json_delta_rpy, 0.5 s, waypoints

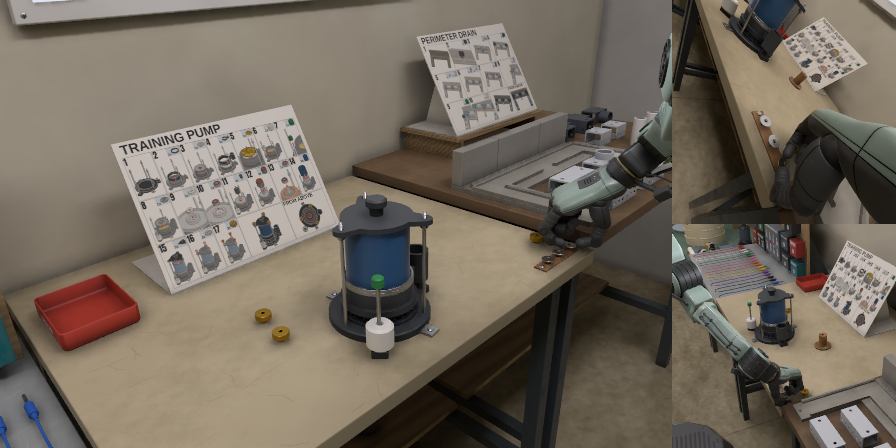R 485 -391 9, 13 -7 -99, 72 69 4, 8, tips 22 36 129, 24 73 131, 8 53 90, -13 48 80. Base. Camera -97 508 516, 78 -48 -40, -54 -84 -6

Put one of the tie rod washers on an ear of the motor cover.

{"arm": {"position": {"x": -0.9, "y": 0.1, "z": 0.5}, "rotation": {"roll": 0.1, "pitch": 0.4, "yaw": 0.6}, "grip": 0.02, "thumb": {"thumb_x": 1.0, "thumb_y": 2.9, "thumb_z": -1.6}, "index": {"index_x": 0.8, "index_y": -4.6, "index_z": -1.8}, "middle": {"middle_x": 0.0, "middle_y": -1.0, "middle_z": -4.2}, "ring": {"ring_x": 0.0, "ring_y": 0.0, "ring_z": -4.2}}}
